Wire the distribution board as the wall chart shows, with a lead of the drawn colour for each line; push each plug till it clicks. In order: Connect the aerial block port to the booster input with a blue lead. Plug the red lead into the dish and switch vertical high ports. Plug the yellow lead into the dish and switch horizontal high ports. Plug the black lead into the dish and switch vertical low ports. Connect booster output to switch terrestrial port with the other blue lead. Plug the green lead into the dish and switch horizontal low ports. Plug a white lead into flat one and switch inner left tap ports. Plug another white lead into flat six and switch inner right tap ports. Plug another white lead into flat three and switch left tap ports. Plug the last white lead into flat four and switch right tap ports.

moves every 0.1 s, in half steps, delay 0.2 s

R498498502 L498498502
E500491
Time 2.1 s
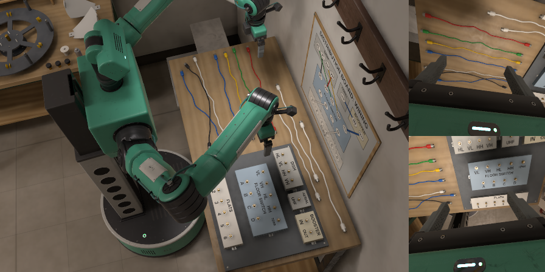C560 R520810424500600500527500404110e464748350 L522818534500600500527500404110e454778595

E500470
E500451
E500447
E500463
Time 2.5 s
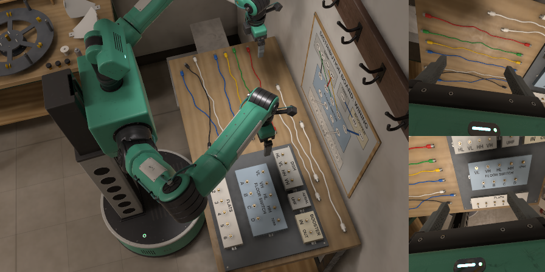C560 R520810424499600500527500404110e464748350 L522818534500600500527500404110e454778595

hold
hold
hold
hold
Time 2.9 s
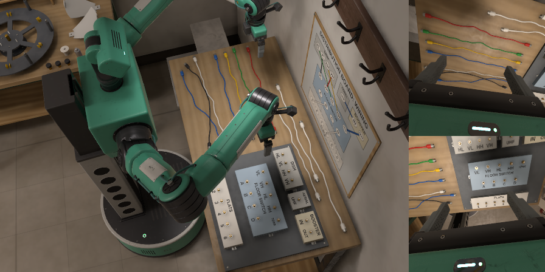C560 R520810424499600500527500404110e464748350 L522818534500600500527500404110e454778595

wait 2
B500498500
B497490497
B492475493
B487462489
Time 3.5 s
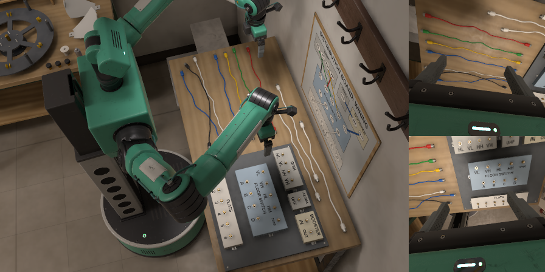C560 R520810424500600500527500404110e464748350 L522818534500600500527500404110e454778595

B485455488
R496500487 B485457488
B489466490
B494481494
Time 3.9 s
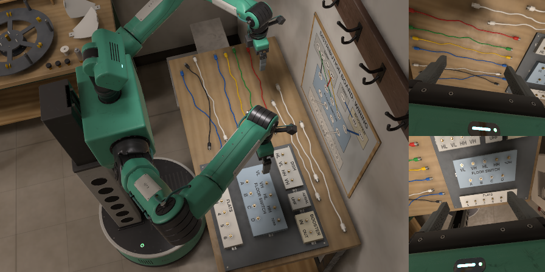C560 R518810404500600500524500403110e459749331 L523818514500600500524500403110e457778577

hold
hold
hold
hold
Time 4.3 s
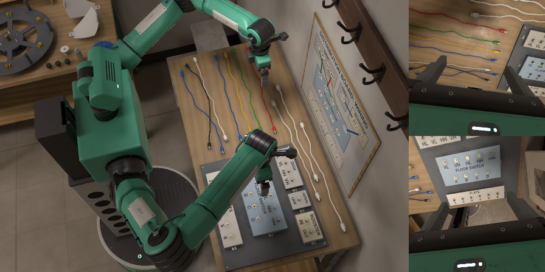C560 R516810390499600500523501403110e457748321 L524818500500600500523501403110e458778566

hold
hold
hold
hold
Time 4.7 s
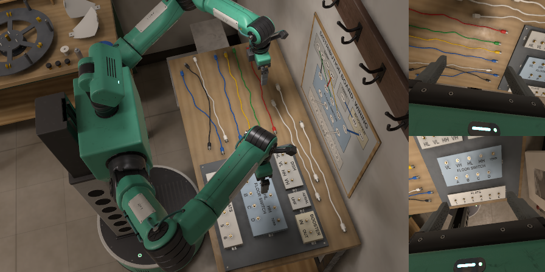C560 R516810391500600500522500403110e456748320 L524818501500600500523500403110e459778566

hold
hold
hold
L497500495498500500500
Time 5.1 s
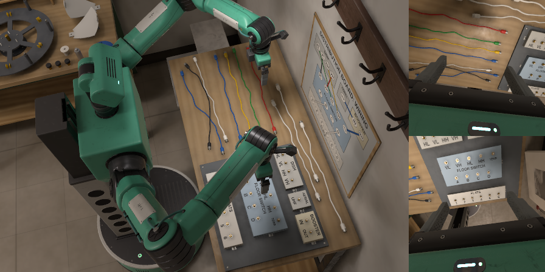C560 R516810392499600500523500403110e457748320 L524818501500600500523500403110e459778566

L495502491494498501500
L494504487488496500500e497502504
L493506481484494501500e495498505
L491506472480492501500e495500507
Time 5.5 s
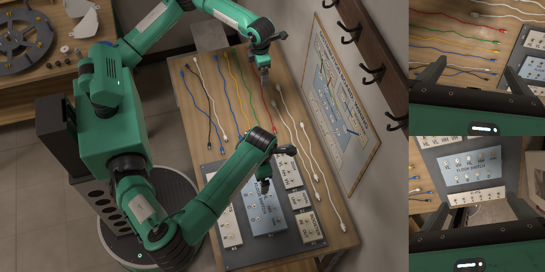C560 R516810391500600500523500403110e456748320 L523818500499600498523498403110e459778566

L488506463475490502500e494502509
L487504459471488503500e492504511
L487502455465486504500e489504514
L488498451460482507500e489504514
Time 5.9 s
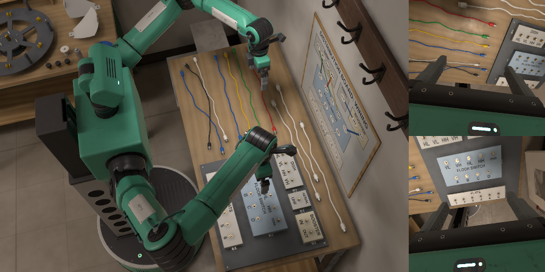C560 R516810391500600500523500403110e456748320 L522820494499598483529484406110e457778568

L489492447458476509500e489504514
L489488447455472513500e487506518
L493478448451468516500e484506520
L498472451448462518500e482506521
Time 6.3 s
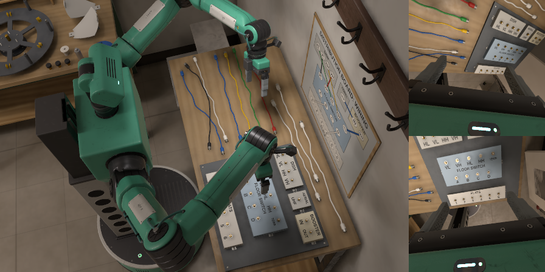C560 R516810391500600500523500403110e456748320 L520820481499587451546457422110e453778572

L507464459448458522500e482508521
L516460468445454525500e482510521
L525458482444448529500e478510525
L537458498444444533500e478512525
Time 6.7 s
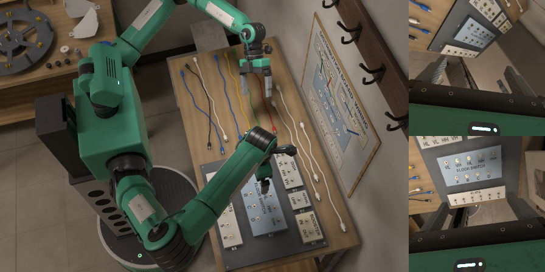C560 R516810391500600500523500403110e456748320 L520814471505566425569443454110e450779576

L546462514445440537500e476510524
L555472534446434542500e474506524
L560486555446432544500e474510524
L562504577448428546500e473514526
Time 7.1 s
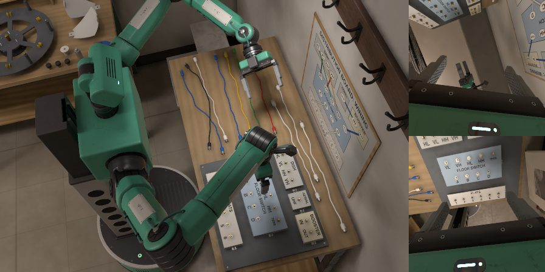C560 R516810391499600500523500403110e456749320 L529806470529534410590457512110e444780581

L559524597451426549500
L548544612455424551500
L534568623458422554500e472508520
L516586633462420554500e472512520
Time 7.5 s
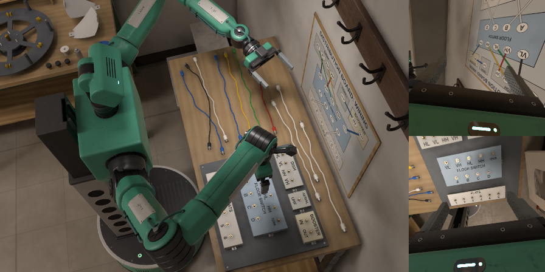C560 R516810391500600500523500403110e457748320 L544808490570518431568512572110e435782588

L491606636466420555500e472512520
L465616634470420556500e473508518
L443622632474420558500e475508516
L422622627478420559500e477510514
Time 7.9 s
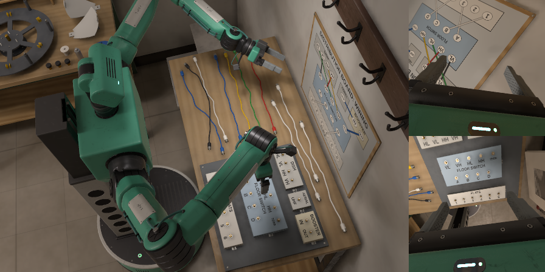C560 R516810391500600500523500403110e457748320 L546829519588539473503552585110e428785593

L403616615480422556500e482506509
L387608605485422554500
L373594590491426553500
L370574575498434548500
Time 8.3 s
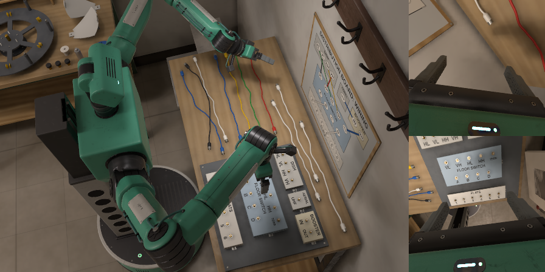C560 R516810392500600500523500403110e457748320 L530853543571569508441553561110e423786596

L384544563507442542500
L409514556515452533500
L433490549520462526500
L448478544523468520500
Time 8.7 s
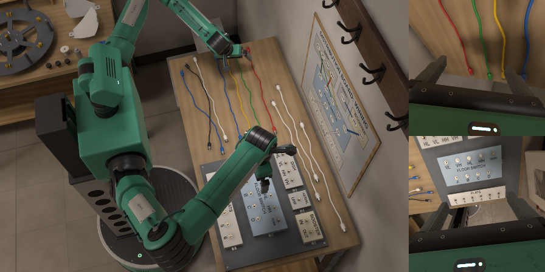C560 R516810392500600500523500403110e457748320 L503870561531589533405526518110e419788598

L455472539524472516500
L460470532522476514500
L465472527520480514500
L470474521516484511500
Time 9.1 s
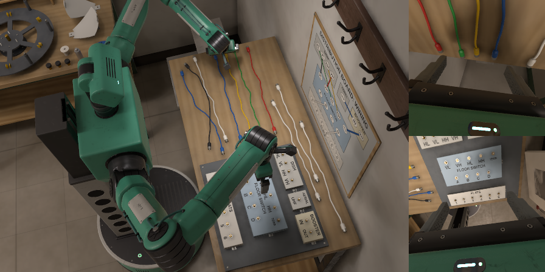C560 R516810392500600500523500403110e457748320 L489867571505586551401509494110e420786597

L475478516513486508500
L480482513511490506500
L484486509509492506500
L489490504
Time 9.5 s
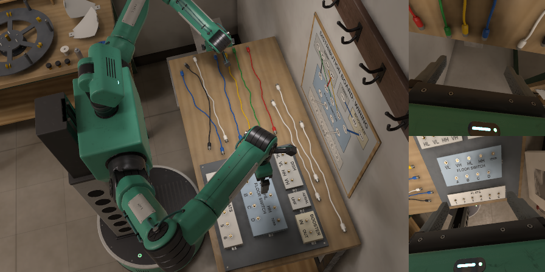C560 R516810392500600500523500403110e457748320 L483862576490578561402502482110e421784596

hold
hold
hold
hold
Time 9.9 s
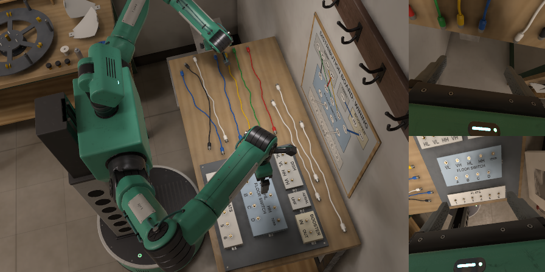C560 R516810392500600500523500403110e457748320 L481860577486576564402500478110e422783596

hold
hold
L496498499
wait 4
R498498498502502500500
R496498497506506499500
R496498497510510500500e490504490
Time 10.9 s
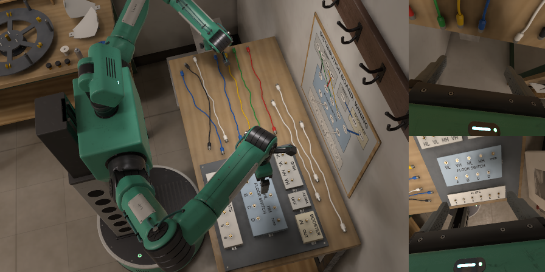C560 R516810392499600500522500403110e457748320 L480860577486576564402500478110e421783596

R497496495514514500500
R495496495518518501500e481506483
R497496495520522501500
R497494495524524502500e476514476
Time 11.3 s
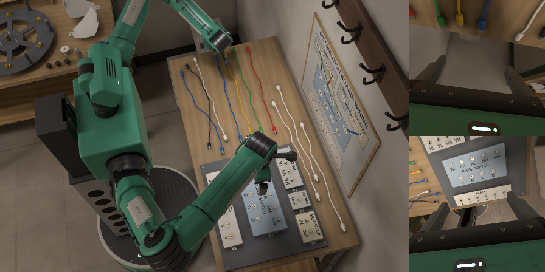C560 R516810391500600509514509401110e454750317 L480860577486576564402500478110e421783596

R499494496528528503500e470518471
R499490496532532503500e469522468
R500488498536534504500e468528464
R502486498540536505500e468534462
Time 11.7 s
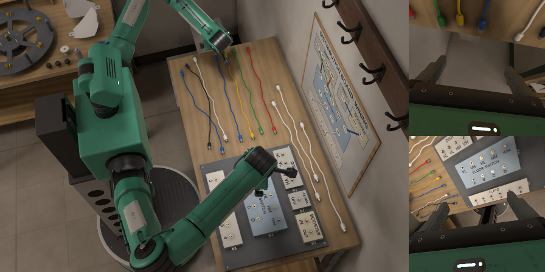C560 R516809390502596529493529405110e448753311 L480860577486576564402500478110e421783596

R506482501545538508500e468540462
R508478501549538512500e470546464
R512476502550540515500e471552465
R516472503554542517500e473556465
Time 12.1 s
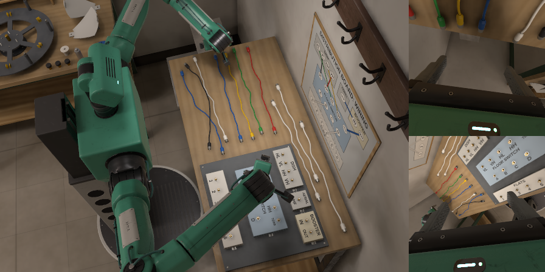C560 R517806390509582557466556425110e440761303 L480860577486576564402500478110e421783596

R518468503557540520500e477562466
R522468502561540525500e485570469 L498498500
R526468500564538529500e489574472
R530468501565536533500
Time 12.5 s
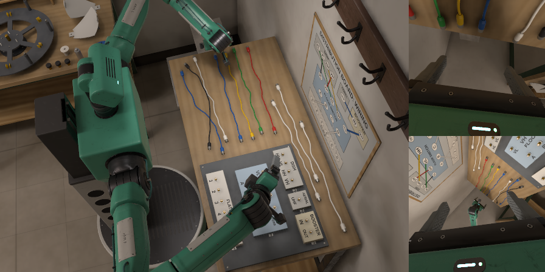C560 R521799391521554582438572468110e433774295 L480860577486576564402500478110e421783596

R534470502565532537500
R536474504566530540500e516582489
R539480507568526544500e522584492
R540486513567520550500e535584498
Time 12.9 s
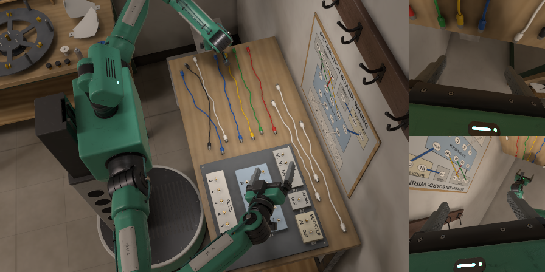C560 R529793391535517592418554521110e432791289 L480860577486576564402500478110e422783596

R541494521564516553500
R541502531560512555500e551574513 Le502498498
R540508541557508558500e559564520
R537514557554506562500e568556528
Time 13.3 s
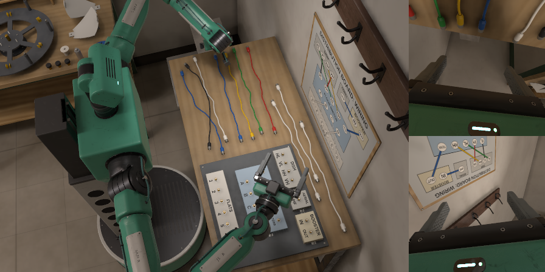C560 R539791395548488587412500548110e439808289 L480860577486576564402500478110e422783596

R533526568546502565500
R525532579540498564500
R518536588534498563500
R511544593526498563500
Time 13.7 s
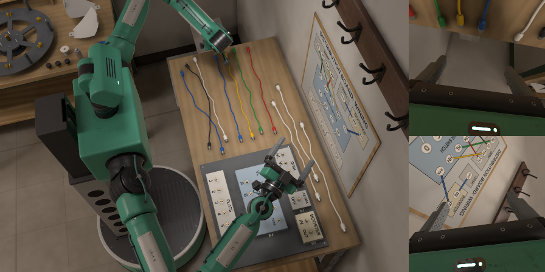C560 R548795409558482579428442539110e453820295 L480860577486576564402500478110e422782596

R502548594518498562500
R496554593512498559500e571488549
R491558588504500558500e569474550
R485562579497502554500e563470549
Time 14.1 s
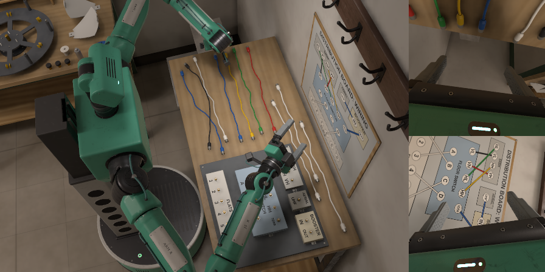C560 R550806430562497578465410524110e469824305 L480860577486576564402500478110e422782596

R478566571491504551500e558464550
R475564561486506546500e553460547
R472564548483506542500e547454548
R470562535479508539500e541450545 Le502504500
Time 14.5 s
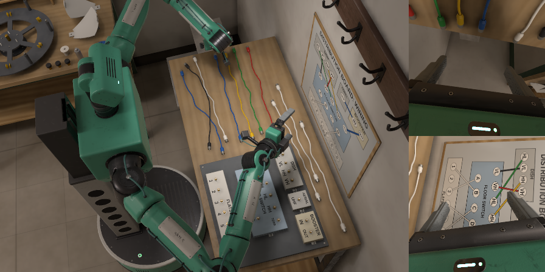C560 R547820447559525577505404527110e483818315 L480860577486576564402500478110e421782596

R470558523478510535500e535446546
R471554513477512531500e529446542
R473548504475514528500e526452539
R474544496476514524500e522454538
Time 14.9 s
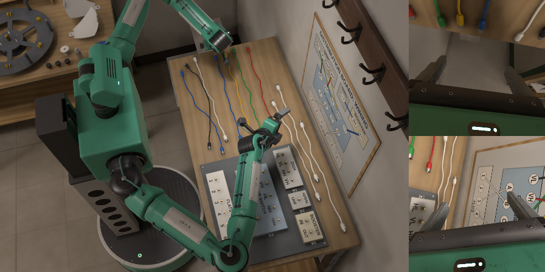C560 R541835454553553566533415541110e492807325 L480861577486576564402500478110e421783596

R475540490477512518500e516454535
R480530484477512514500e512454535
R483526481479514515500e509460528
R485520479482512511500e506464523
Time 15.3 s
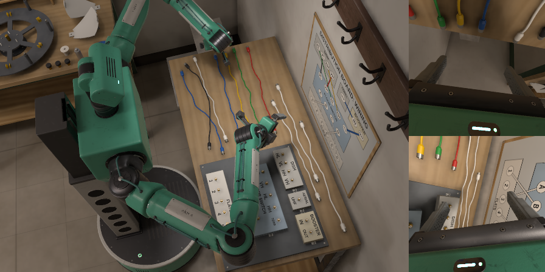C560 R536844453549572549551430551110e496796333 L480860577486576564402500478110e421783596

R487514480483510507500e505470519
R489512482485510506500e505474519
R492508485489508506500e503480517
R494504489493504505500e502486512
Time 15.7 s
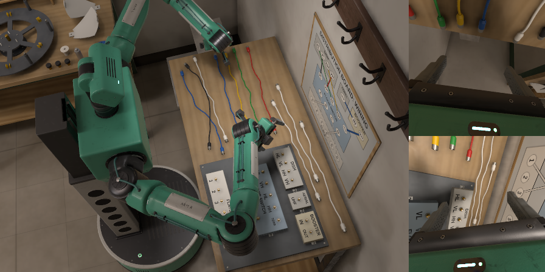C560 R533849449547581534561442554110e498788338 L480860577486576564402500478110e421783596

R495502493496502501500
R497500495498502500500
hold
hold
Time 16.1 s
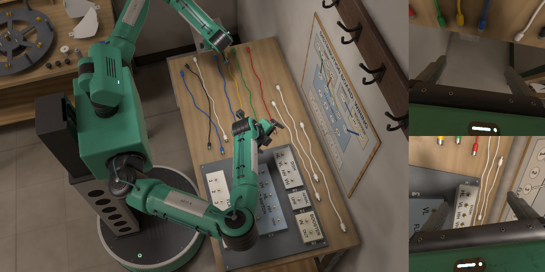C560 R532850447546584528564446555110e498784340 L480860577486576564402500478110e421783596

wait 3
R496498497
hold
R498496498
hold
hold
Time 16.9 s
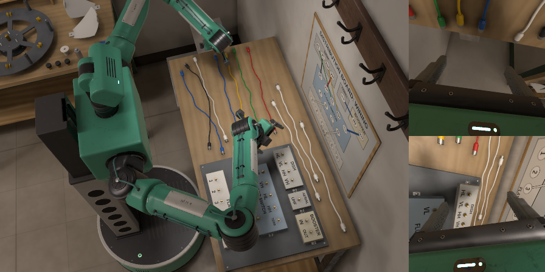C560 R532850447546584528564447555110e498784340 L480860577486576564402500478110e421783596

R489508506491508503460 L498504498500500500460
R477516516481514505460 L499508496500500500460
R471520526477518506460 L499510496500500500460
R469520525474520508460 L499510496500500500460
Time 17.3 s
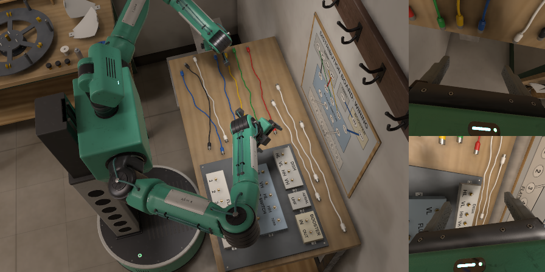C560 R531851447546586522567450555089e499784343 L480861577486576564402500478089e422783596

R465520525472520507468 L499510496500500500463
R465518525473520506500 L497510493
R465520525473522506500 L497512493
R466520523474522508500 L499514496
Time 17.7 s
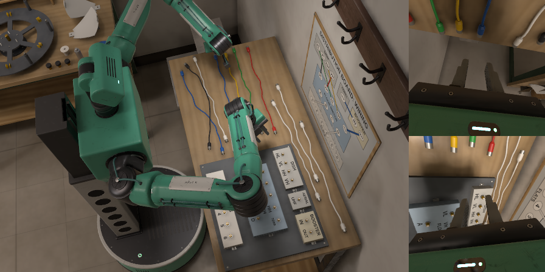C560 R524856453543590498578465552032e505779363 L480864576485576564402500478032e423784596

R468518523474520508500e506500596 L499516496
R468518523474520508500 L499516494502500498500
R466518523472520507500 L497514493
R463518524472520507500 L499514494500500500500
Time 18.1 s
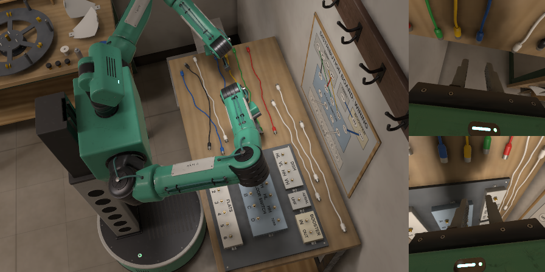C560 R517861459535589473587479544032e507778385 L480868575486576564402500478032e425785595

R463518524475522506500 L499514496
R466520523475520506500 L498512498
R468528523477518506500 L498510498
R470536519479516507500e483528576 L498510498
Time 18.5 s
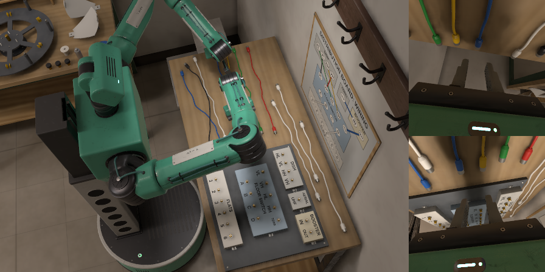C560 R509866466523582447595494531032e506784409 L480872575486575564402500478032e427787595

R480540511485512504500e481514564 L498512498
R489538506494506501500e489516539 L498510498
R496524501e497516518 L499504496
Re499506506
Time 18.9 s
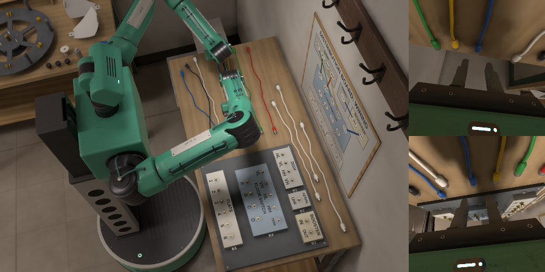C560 R505874469515575436597500522032e503788421 L480874575486575564402500478032e428789595

R499498496
hold
hold
hold
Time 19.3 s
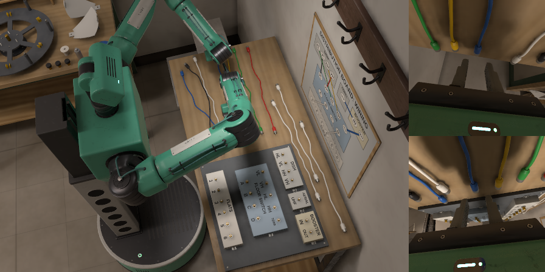C560 R504876469515575436597500522032e503789423 L480875575486575564402500478032e428789595

hold
hold
L499496496
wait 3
R499512492500502500492 L497514506500498500492
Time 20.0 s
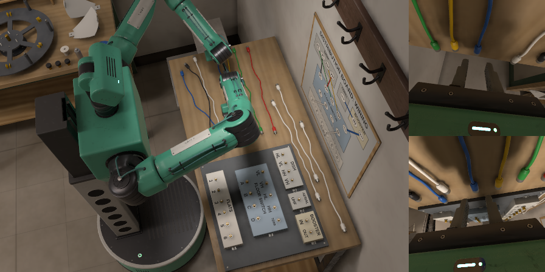C560 R504876469515576436597500522032e503789423 L480875575486575564402500478032e428789595

R498526488 L496530511e501528506
R500530488 L496534510e499540508
R499528492 L497530506e504532503
R499524496 L498526502
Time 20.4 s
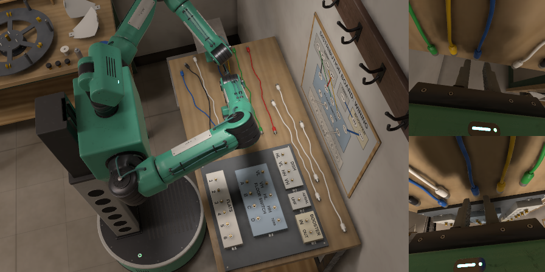C560 R504880468514576436598500522024e503791422 L480879576485575564403500477024e428792595

R498518498 L498520498
R496512497 L499510496
hold
hold
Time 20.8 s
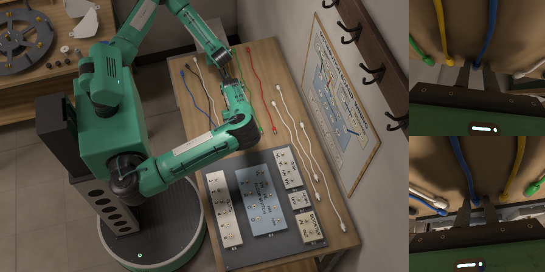C560 R505885467514575436598500522024e504795423 L480885577485575564403500477024e429796596

hold
R498502498500500500476 L498498498500500500476
hold
hold
hold
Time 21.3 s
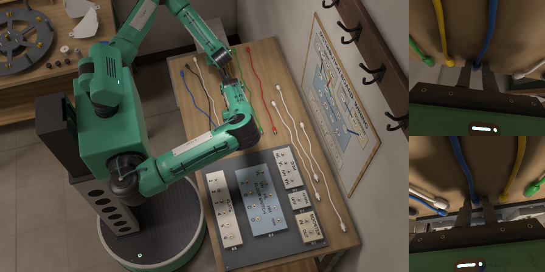C560 R504885467514575436598500522015e504795423 L480885577485575564403500477015e429797596

R498494498506500503500 L498492498494500499500
R498480498515500505500 L498478498487500496500
R499460496524500504500 L499458496479500494500
R499444494526500504500e510454441 L499442494475500494500
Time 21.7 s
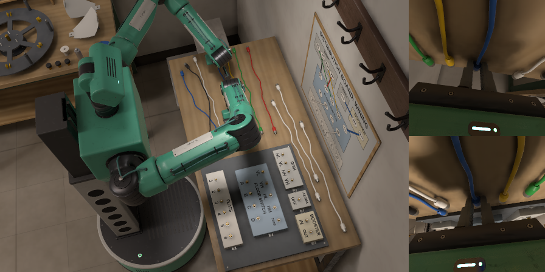C560 R505884467513577438598501522014e504795422 L480884577485578561403500477014e428796596

R502434490528500505500 L502432486473500493500
R507428485530502505500 L506430477471498493500
R514432476532502505500 L514434464471498491500
R518440468534500506500 L521440451469498491500
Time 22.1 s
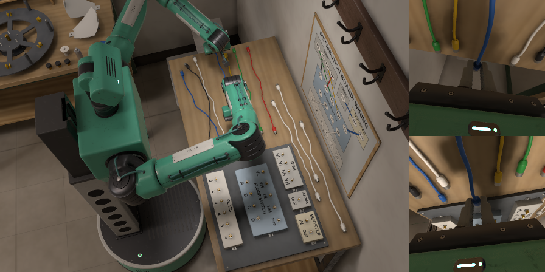C560 R505871466511589455598499522014e507785408 L480871575490589545403500477014e416793601

R523448459534502506500e499482388 L525446437469498489500e496482499
R526452452532502503500 L529450426469498489500
R530458444532502501500 L533458414469498489500
R535470439532504501500 L536470407469498489500
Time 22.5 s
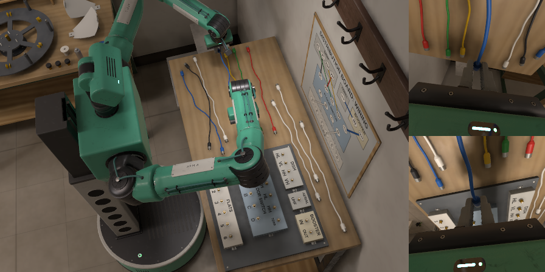C560 R510859459507598479598498520014e507779384 L486859563497597523403503475014e411790602

R540482434530506501500 L539482401472496487500e539496486
R540492432528506501500 L542492398472494487500e543492483
R540498430528506501500 L540498397474494487500
R540500430526506500500e461536398 L540498397476494488500
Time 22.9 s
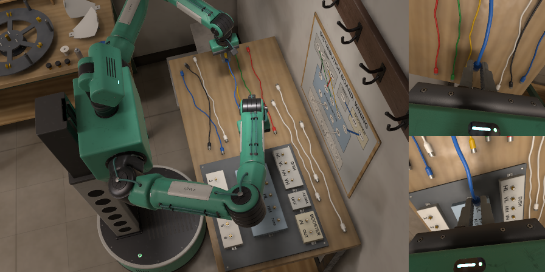C560 R518853445506600503599494516014e503781356 L494853543506600500404506472014e417789599

R540498430524506500500e457532409 L542498398478494488500
R540498430522506500500e455534417 L541498400478494488500
R540498430522508500500e454536425 L539498399478492488500
R540498432522508500500e454536433 L539498401479492490500
